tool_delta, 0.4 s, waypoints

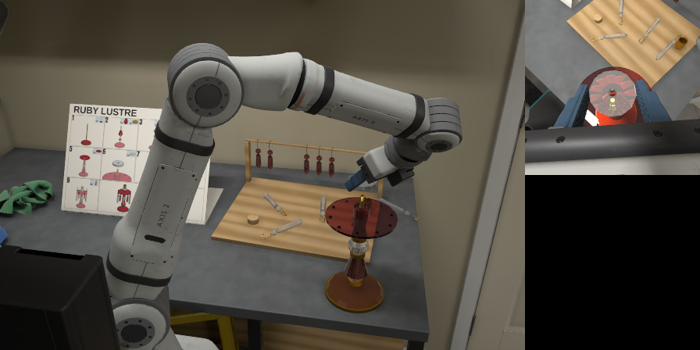R 188 500 874, -36 75 56, 83 -1 56, 56. Camera 1607, -1 49 87, 100 2 0

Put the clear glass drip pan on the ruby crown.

R489499505501500499490
